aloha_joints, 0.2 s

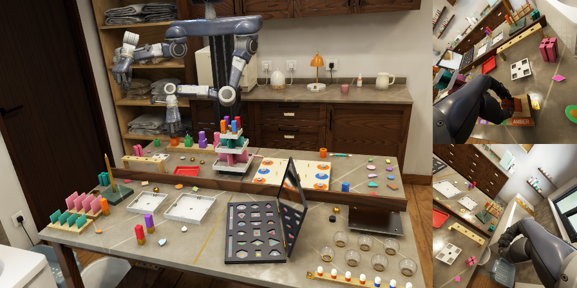R joints 50 91 -68 91 65 -81 38, 584 -241 380, 5 0 -100, 100 0 5, 5, tips 14 36 125, 24 55 126, 6 57 126, -10 42 60, -22 40 55. L joints -25 43 -53 68 -4 -100 89, 446 -115 87, -2 3 -100, -93 -37 1, 19, tips 16 -26 125, 24 -57 126, 7 -64 126, -10 -41 66, -22 -39 60. Torso joints 704. Base. Camera 1916 733 752, -85 -35 -40, -34 93 -9
[-0.444, 0.745, -0.919, 1.195, -0.073, -1.739, 1.554, 0.20, 0.016, -0.026, 0.125, 0.024, -0.057, 0.126, 0.007, -0.064, 0.126, -0.010, -0.041, 0.066, -0.022, -0.039, 0.060, 0.867, 1.582, -1.186, 1.580, 1.141, -1.412, 0.667, 0.05, 0.014, 0.036, 0.125, 0.024, 0.055, 0.126, 0.006, 0.057, 0.126, -0.010, 0.042, 0.060, -0.022, 0.040, 0.055, 0.704, 0.000, 0.000, 0.000]

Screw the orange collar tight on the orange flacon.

[-0.211, 0.659, -1.070, 1.404, -0.034, -1.495, 1.144, 0.05, 0.016, -0.040, 0.122, 0.022, -0.053, 0.124, 0.006, -0.058, 0.124, -0.010, -0.041, 0.063, -0.021, -0.039, 0.058, 0.867, 1.584, -1.184, 1.578, 1.143, -1.413, 0.665, 0.00, 0.016, 0.042, 0.123, 0.023, 0.051, 0.125, 0.006, 0.055, 0.125, -0.010, 0.042, 0.059, -0.021, 0.040, 0.054, 0.703, 0.000, 0.000, 0.000]
